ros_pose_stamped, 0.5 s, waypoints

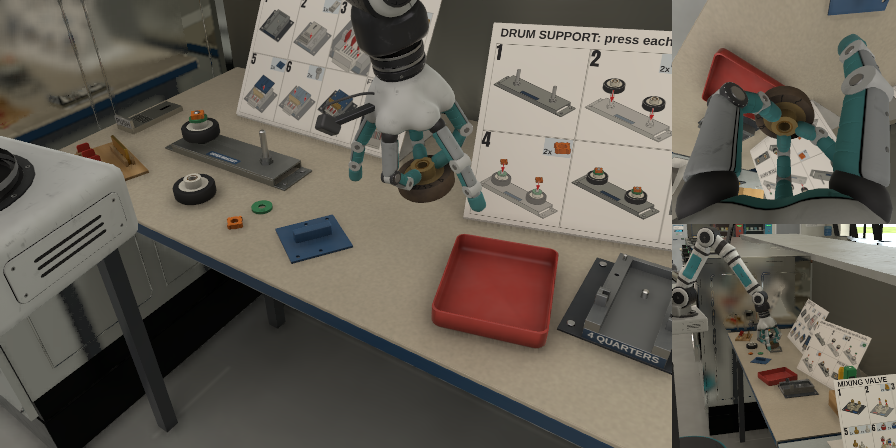R 459 -294 1019, 19 -14 -97, 96 -16 21, 25, tips 0 -19 131, 89 -29 145, 13 17 132, -13 17 132, -90 -29 145. Camera -155 -517 1402, 71 41 -58, 47 -88 -6
pose: {position: {x: 0.4591, y: -0.2939, z: 1.0185}, orientation: {x: 0.762, y: 0.637, z: 0.030, w: 0.115}}
gripper: {position: 0.0248}
thumb: {thumb_x: 0.0000, thumb_y: -0.0191, thumb_z: 0.1314}
index: {index_x: 0.0889, index_y: -0.0289, index_z: 0.1451}
middle: {middle_x: 0.0126, middle_y: 0.0170, middle_z: 0.1319}
ring: {ring_x: -0.0126, ring_y: 0.0169, ring_z: 0.1323}
little: {little_x: -0.0898, little_y: -0.0291, little_z: 0.1446}

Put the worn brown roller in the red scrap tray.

pose: {position: {x: 0.4200, y: -0.3916, z: 0.9714}, orientation: {x: 0.886, y: 0.463, z: 0.000, w: 0.002}}
gripper: {position: 0.0101}
thumb: {thumb_x: 0.0000, thumb_y: -0.0051, thumb_z: 0.1204}
index: {index_x: 0.0893, index_y: -0.0291, index_z: 0.1451}
middle: {middle_x: 0.0040, middle_y: 0.0056, middle_z: 0.1223}
ring: {ring_x: -0.0027, ring_y: 0.0039, ring_z: 0.1213}
little: {little_x: -0.0899, little_y: -0.0291, little_z: 0.1445}
